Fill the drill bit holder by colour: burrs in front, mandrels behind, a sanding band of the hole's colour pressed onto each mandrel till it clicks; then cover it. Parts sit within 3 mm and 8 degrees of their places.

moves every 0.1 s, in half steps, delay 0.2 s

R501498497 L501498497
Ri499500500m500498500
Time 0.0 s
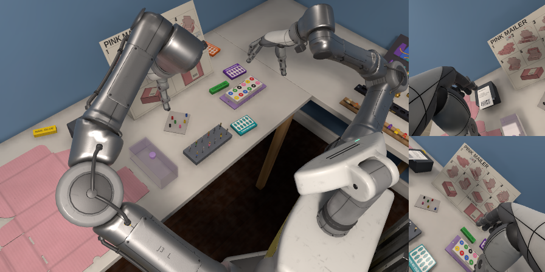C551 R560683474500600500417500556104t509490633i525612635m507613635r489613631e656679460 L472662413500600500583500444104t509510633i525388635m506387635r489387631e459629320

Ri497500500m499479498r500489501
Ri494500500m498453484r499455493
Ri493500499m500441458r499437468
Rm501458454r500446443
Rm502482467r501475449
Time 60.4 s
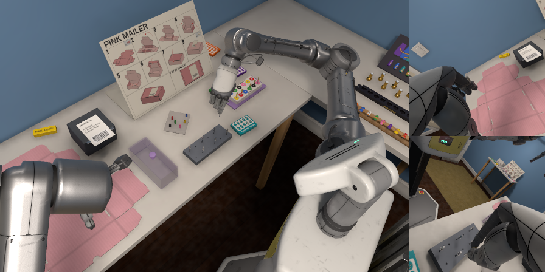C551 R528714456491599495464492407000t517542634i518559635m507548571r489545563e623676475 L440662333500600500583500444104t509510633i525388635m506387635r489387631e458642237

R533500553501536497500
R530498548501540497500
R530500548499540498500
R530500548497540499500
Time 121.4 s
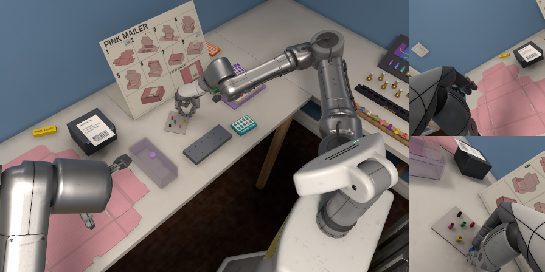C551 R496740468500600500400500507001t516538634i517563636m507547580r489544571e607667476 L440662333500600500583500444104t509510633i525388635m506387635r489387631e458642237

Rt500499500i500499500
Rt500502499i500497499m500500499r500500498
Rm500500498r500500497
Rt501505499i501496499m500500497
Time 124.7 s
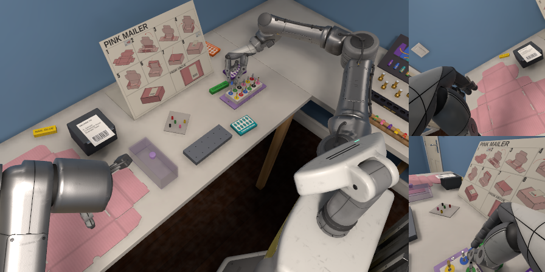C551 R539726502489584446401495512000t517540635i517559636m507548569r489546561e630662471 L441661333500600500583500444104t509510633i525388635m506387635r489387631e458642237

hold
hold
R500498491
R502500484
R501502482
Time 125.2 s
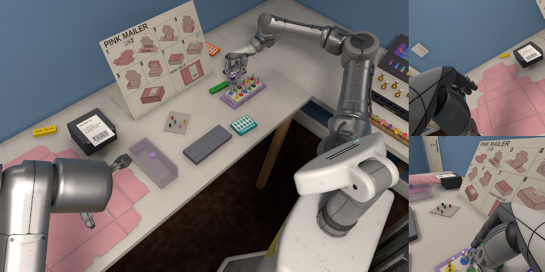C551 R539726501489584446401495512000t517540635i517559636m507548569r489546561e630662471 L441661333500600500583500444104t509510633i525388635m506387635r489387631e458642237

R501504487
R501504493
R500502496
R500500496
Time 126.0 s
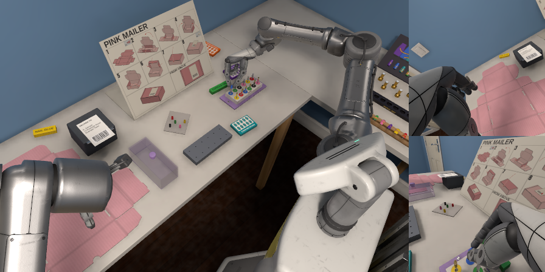C551 R538728498489584446401495512000t517540635i517559636m507548569r489546561e631662470 L441661333500600500583500444104t509510633i525388635m506387635r489387631e458642237

R500500496503500501500
R499498494515500500500
R500494491531500497500
R501492487540500495500
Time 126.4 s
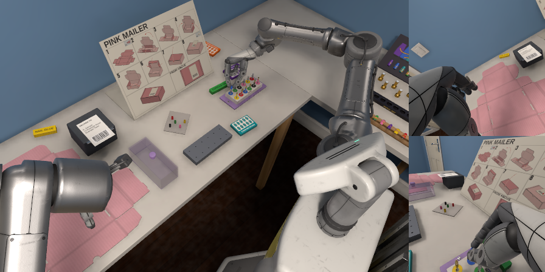C551 R538728498489586450401494512000t517540635i517559636m507548569r489546561e633661470 L441662333500600500583500444104t509510633i525388635m506387635r489387631e458642237

R501494487542500496500
R501496488540500497500
R500496489540500497500
R499498487540500497500
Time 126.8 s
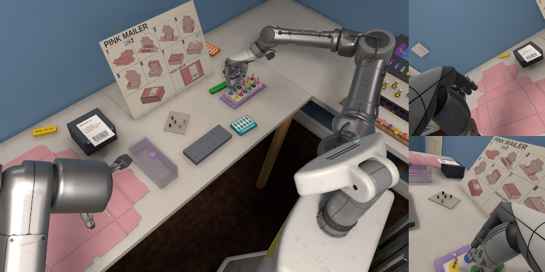C551 R539728497492597476401494510000t517540635i517559636m507548569r489546561e639656466 L441661333500600500583500444104t509510633i525388635m506387635r489387631e458642237

R501500487539500498500
R500498489526500499500
hold
hold
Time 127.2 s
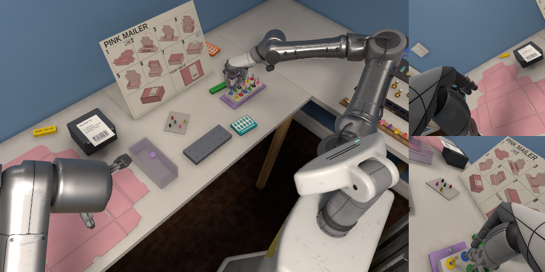C551 R538728496493600500401494509000t517540635i517559636m507548569r489546561e644654462 L441661333500600500583500444104t509510633i525388635m506387635r489387631e458642238

hold
hold
hold
R504498498
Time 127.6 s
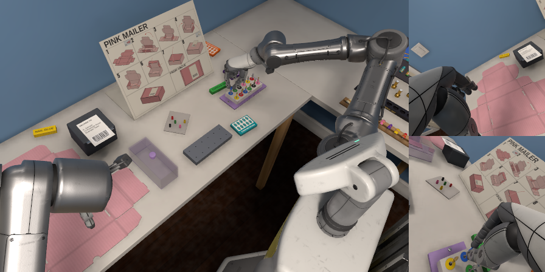C551 R538728496493600501401493509000t517540635i517559636m507548569r489546561e644654462 L441662333500600500583500444104t509510633i525388635m506387635r489387631e458642238

hold
hold
hold
R502500499t502518493i503484494m500500501r500500501
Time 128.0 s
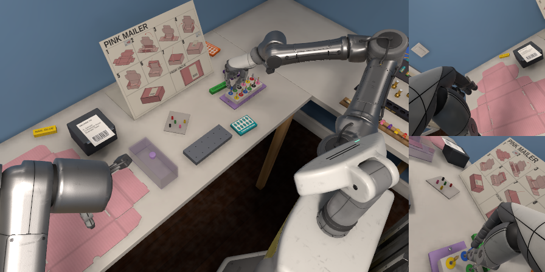C551 R538728496493600501401493509000t517540635i517559636m507548569r489546561e644654462 L441661333500600500583500444104t509510633i525388635m506387635r489387631e458642237

R502504499t504529486i505473487
R500506500t505535482i507467482
R499506498t504533483m500500499r499501499
R501508497t504532484i506465481
R501510497t504532484
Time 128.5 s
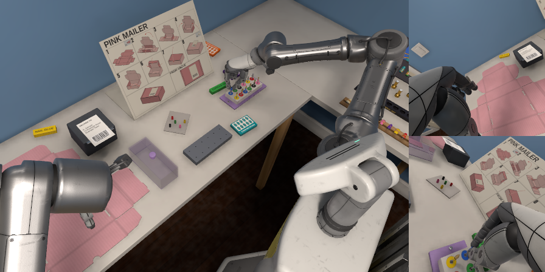C551 R538729496493600501401493509000t517542633i518560636m507548570r489546562e644654462 L441661333500600500583500444104t509510633i525388635m506387635r489387631e458642237

R502512499t504532484i507466481
R502514499t504532484m500500499
R502518499t504532484
R502520499t504532484
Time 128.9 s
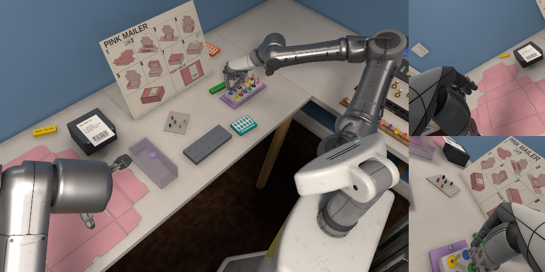C551 R538730496493600501401493509000t517543633i518560636m507548569r488547561e644654463 L441661333500600500583500444104t509510633i525388635m506387635r489387631e458642238

Rt504532484i507466482
Rt504532484
Rt504532484
Rt504532484
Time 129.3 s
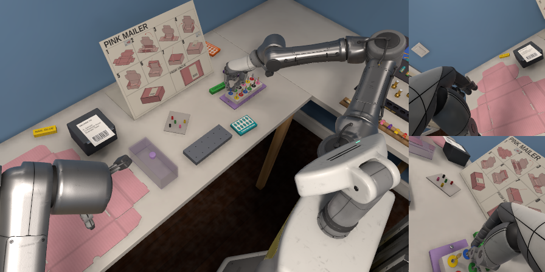C551 R538731496493600501401493509000t517543633i517560636m507548568r488547561e643655463 L441662333500600500583500444104t509510633i525388635m506387635r489387631e458642238

Rt503524489i505473487
R502508499t501508497i502490497
R502500499t500499500i499500500
R502498499i499501500
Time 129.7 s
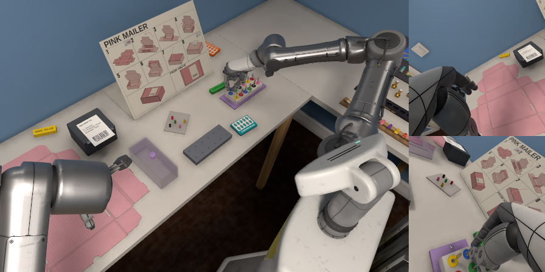C551 R538731496493600501401493509000t517542633i518560636m507548568r488547561e643655463 L441662333500600500583500444104t509510633i525388635m506387635r489387631e458642238

R503496497t500499500
R503496497i500501500
Rt500498499i500502499
Rt500497499i500504499
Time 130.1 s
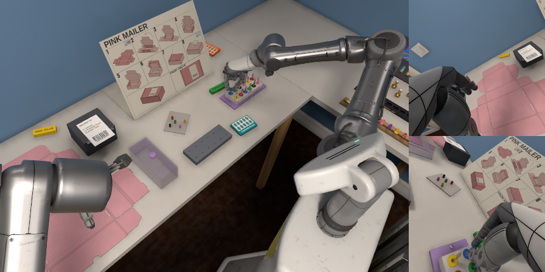C551 R538731496493600501401493509000t517540634i517562636m507548568r488547561e644654463 L441661333500600500583500444104t509510633i525388635m506387635r489387631e458642238

Rt500497500
Rm500500502r500499502
Rt500499501m500499505r501498506
Ri500499500r501497507
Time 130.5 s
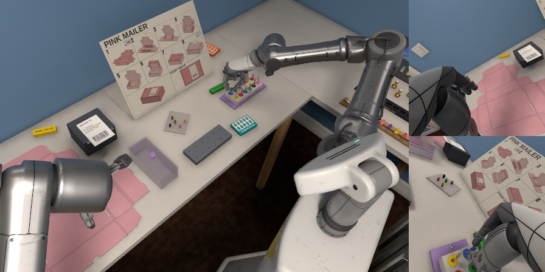C551 R538731496493600501401493509004t516537633i517566635m507548568r488547561e644654463 L441661333500600500583500444104t509510633i525388635m506387635r489387631e458642238

Rm500499508r500498507
Rm500500505r500499505
Rm500501504
R501492497m500500502r500500502
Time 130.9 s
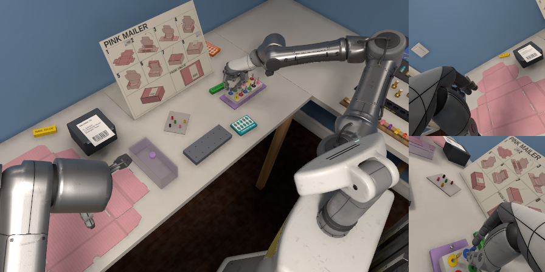C551 R538731496493600501401493509003t516537634i517565635m507547576r489544569e644654463 L441661333500600500583500444104t509510633i525388635m506387635r489387631e458642237

R501474497m500500502
R496456495t500498500i500501500m500500502
R477446484500502500500m500500502
R457452469499504498500
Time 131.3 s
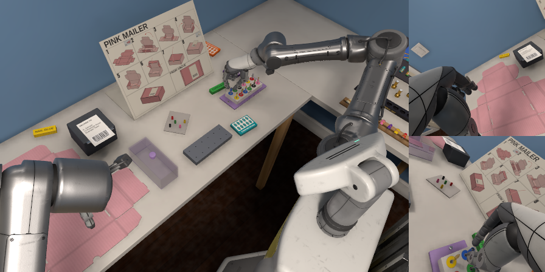C551 R538727496493600501401493509004t516536634i517565635m507547579r489544571e644653462 L441661333500600500583500444104t509510633i525388635m506387635r489387631e458642238

R436480454500504496500i499501500
R423506445500504496500e444516532
R416520439499504498500
R415520437500506500500
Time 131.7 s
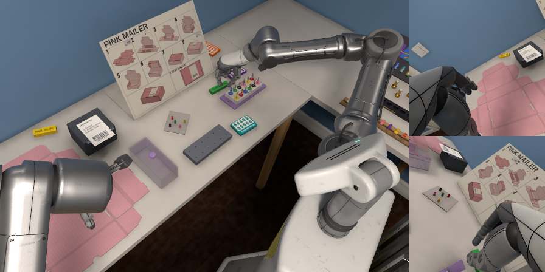C551 R527722488496600500401496512006t516535634i517566635m507547580r489544571e638655466 L441661333500600500583500444104t509510633i525388635m506387635r489387631e458642238

R418522438499506498500
R418520438499504498500
R416520439501504497500
R418522440501506497500
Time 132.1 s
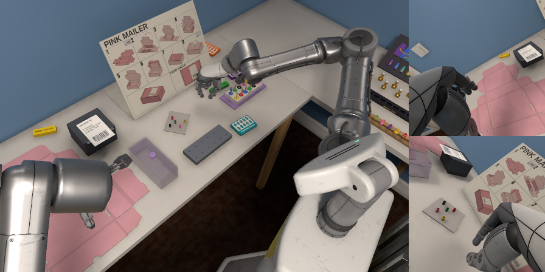C551 R509727476498600500401498515006t516535634i517566635m507547580r489544571e623661473 L441661333500600500583500444104t509510633i525388635m506387635r489387631e458642238

R422520443
R431516448500504500500
R444512457500504500500
R460510470
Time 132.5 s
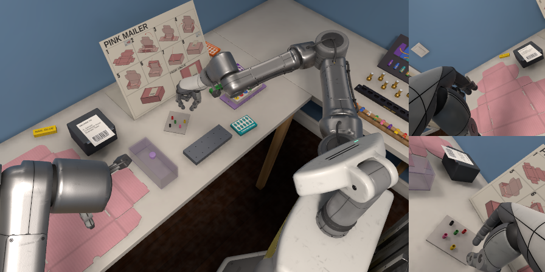C551 R493731465500600500402500518006t516535634i517566635m507547580r489544571e605668477 L440662333500600500583500444104t509510633i525388635m506387635r489387631e458642238

R480504485e467504499
R495500494
hold
hold
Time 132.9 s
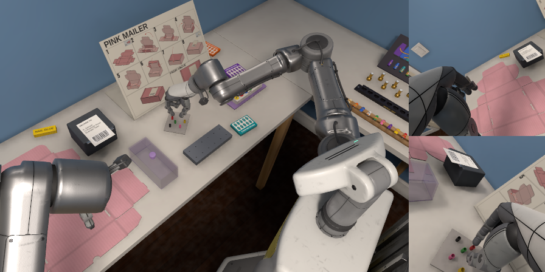C551 R487732461500600500402500520006t516535634i517566635m507547580r489544571e598670477 L440662333500600500583500444104t509510633i525388635m506387635r489387631e458642237

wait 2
R503500501
hold
R503500501
hold
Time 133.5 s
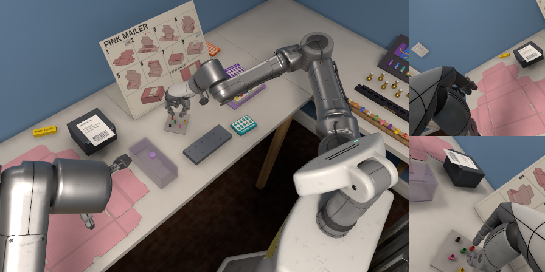C551 R487733461500600500402500520006t516535634i517566635m507547580r489544571e599670477 L440662333500600500583500444104t509510633i525388635m506387635r489387631e458642237

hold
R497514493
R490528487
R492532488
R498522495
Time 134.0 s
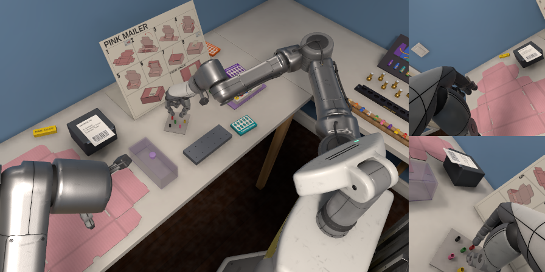C551 R487735460500600500402500520006t516535634i517566635m507547580r489544571e597672477 L441661333500600500583500444104t509510633i525388635m506387635r489387631e458642237

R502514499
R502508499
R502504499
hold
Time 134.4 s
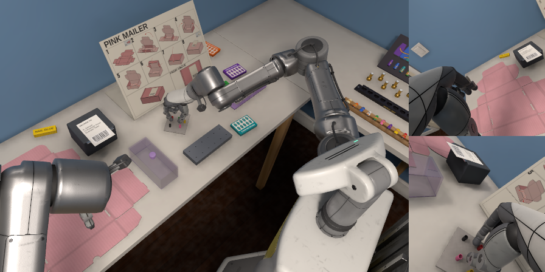C551 R486739459500600500402500520006t516535634i517566635m507547580r489544571e596674477 L440662333500600500583500444104t509510633i525388635m506387635r489387631e458642237

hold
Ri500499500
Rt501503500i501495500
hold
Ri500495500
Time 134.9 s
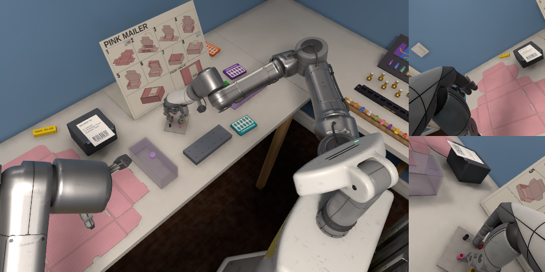C551 R486740459500600500402500520005t516535634i517565635m507547580r489544571e596675477 L440662333500600500583500444104t509510633i525388635m506387635r489387631e458642237

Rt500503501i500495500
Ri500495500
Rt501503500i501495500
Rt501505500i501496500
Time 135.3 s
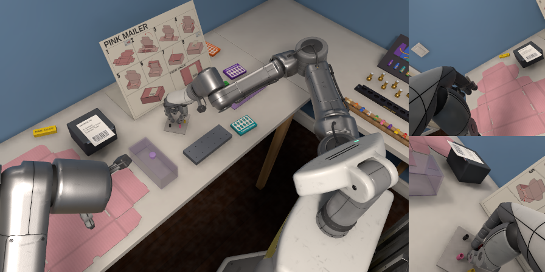C551 R486740459500600500402500520000t517539635i517559636m507547580r489544571e596675477 L440662333500600500583500444104t509510633i525388635m506387635r489387631e458642237

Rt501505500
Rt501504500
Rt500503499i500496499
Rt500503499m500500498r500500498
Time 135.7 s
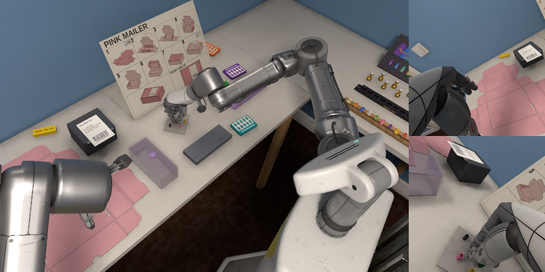C551 R486740459500600500402500520000t517542635i518556636m507547580r489544571e596675477 L440662333500600500583500444104t509510633i525388635m506387635r489387631e458642237

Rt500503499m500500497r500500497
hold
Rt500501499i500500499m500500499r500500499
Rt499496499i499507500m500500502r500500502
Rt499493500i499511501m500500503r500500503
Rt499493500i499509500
